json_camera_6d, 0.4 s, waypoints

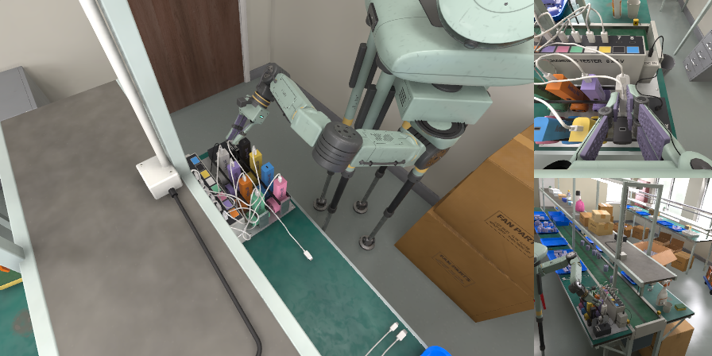R -112 -139 972, -58 74 34, -59 -66 46, 11. Base. Camera 928, 0 -57 -82
{"arm": {"position": [-0.112, -0.139, 0.972], "rotation": [-0.564, -0.068, -0.823, -0.589, -0.665, 0.459], "gripper": 0.011}, "base": [0.000, 0.000, 0.000]}

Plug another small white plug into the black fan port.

{"arm": {"position": [-0.113, -0.134, 0.978], "rotation": [-0.566, -0.066, -0.822, -0.589, -0.665, 0.459], "gripper": 0.000}, "base": [0.000, 0.000, 0.000]}
